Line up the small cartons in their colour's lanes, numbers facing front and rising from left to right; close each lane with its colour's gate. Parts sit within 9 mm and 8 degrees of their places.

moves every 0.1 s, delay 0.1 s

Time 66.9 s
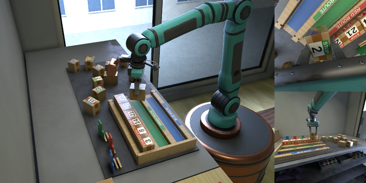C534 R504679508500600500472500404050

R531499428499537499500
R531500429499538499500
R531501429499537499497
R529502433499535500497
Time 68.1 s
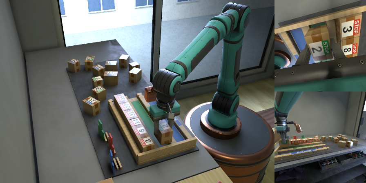C534 R526691457500600500407500464050

hold
R500504500
R500510499
R500517498
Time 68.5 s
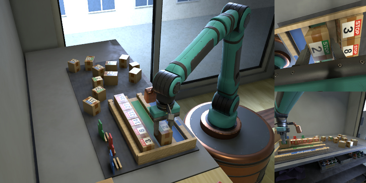C534 R526692456500600500407500464050

R501521497
R501518497
R501512498
R500506500
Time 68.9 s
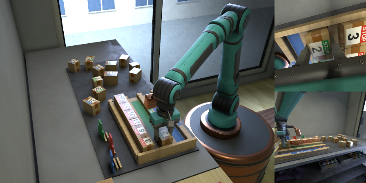C534 R526699455500600500407500464050

hold
hold
R500500500500500500517
hold
hold
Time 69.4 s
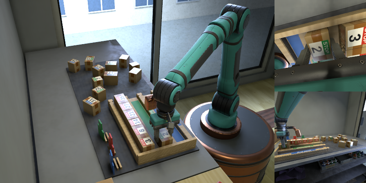C534 R527700455500600500407500464062

R499500501
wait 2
R500498501
R500492501
R500484501
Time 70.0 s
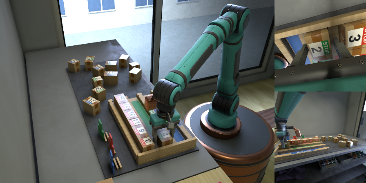C534 R526699455500600500407500464067

R499476501
R499472501
R498478502
R497489505
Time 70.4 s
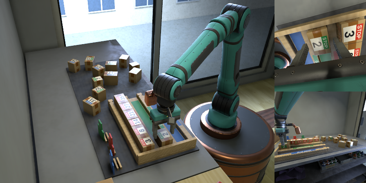C534 R526691455500600500407500464067

R491497513
R483499524500499500500
R473499538
R466500548
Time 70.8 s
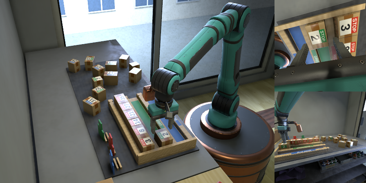C534 R522689460500600500407500463067

R459501557500499500500
R456500562
R454499564500499500500
R454499564
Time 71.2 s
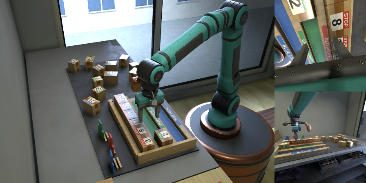C534 R508689481500600499407500462067

R454500564501499500500
R454501564
R454501565501499501500
R454500565
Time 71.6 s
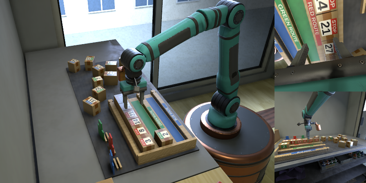C534 R492690504501600500408501461067

R454499565500499501500
R453500564501499500500
R453501565501498500500
R453501564
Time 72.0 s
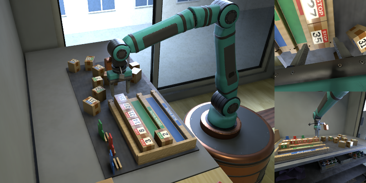C534 R475689527501600499408501460067

R454500565
R454500564
R456500562501499501500
R458500559
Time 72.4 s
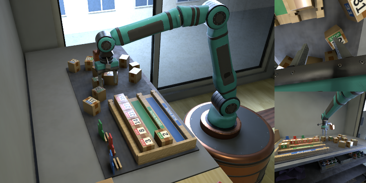C534 R459689551501600500409501459067

R465500549
R472501539
R483504524500499500500
R491507514
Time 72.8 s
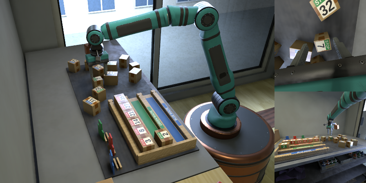C534 R446690568500600500409500458067

R497506505
hold
hold
hold
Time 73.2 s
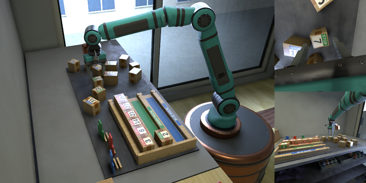C534 R445692570501600500410500457067

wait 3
R501499501
hold
hold
R501502501
R501506501
R501512501
R501518501500501501500
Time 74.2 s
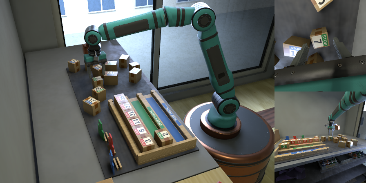C534 R445693570500600500410500457067

R501522501
R501522501
R501517501
R501511501
